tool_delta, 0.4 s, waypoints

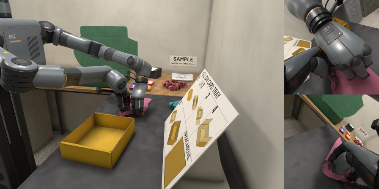R -98 427 900, 8 100 4, 10 -5 99, 1, tips 15 38 122, 24 55 124, 6 56 123, -13 52 121. L -27 413 866, 0 100 0, 15 0 99, 0, tips 16 -37 125, 24 -53 126, 6 -52 126, -13 -47 121. Base. Camera 444, 0 35 93, 100 -1 0

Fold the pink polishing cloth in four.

R502502492501501502499t502506498i500496498m500498499r500500500 L500504491t502483494i499511496m500507497r500500500
